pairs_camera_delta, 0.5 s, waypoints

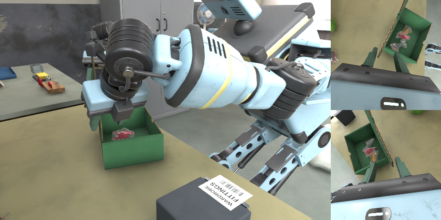R -205 -73 789, 2 92 -40, -100 1 -4, 52. L -123 24 537, -34 54 77, 84 -19 51, 47. Base. Camera 1143, 0 -93 -37

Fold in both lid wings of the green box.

R: position x=+0 y=+0 z=+0 grip=-52 | L: position x=+0 y=+0 z=+0 grip=-47 | base forward=+0 left=+0 turn_left=+0.0
